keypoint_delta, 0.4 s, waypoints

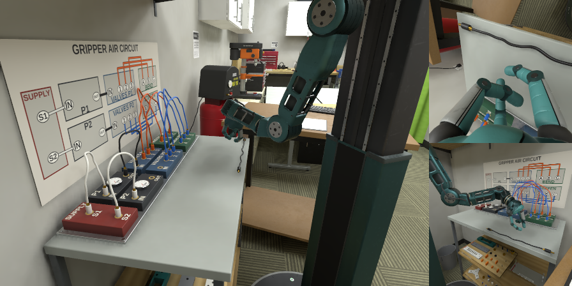R 95 420 1166, -2 89 45, -46 40 -80, 27, tips 0 30 106, 15 9 152, -16 9 152. Base. Camera 1350, 0 36 93, 100 0 0

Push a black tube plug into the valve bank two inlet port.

R540512578518473529540490530t500500499i500500499m500500500 B500500500
